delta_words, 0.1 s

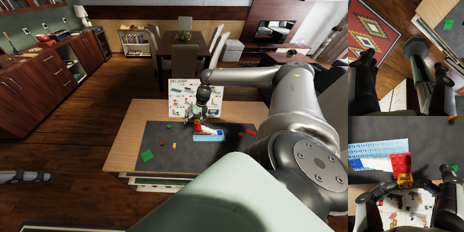R 151 591 494, -2 100 0, -100 -2 1, 25, tips 0 -24 128, 23 79 145, 0 19 130, -23 84 143. L -371 305 36, 1 100 0, 84 -1 54, 126, tips 0 76 145, 23 -74 147, 0 -74 147, -23 -74 147. Base. Head -33 48. Camera 722, 0 74 67, 100 0 0

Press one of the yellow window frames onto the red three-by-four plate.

R left 1 down 1 tipnear 1 ccw 1 close 15t500517491i500500500m500474483r500504498 L right 0 B500500500 E500500
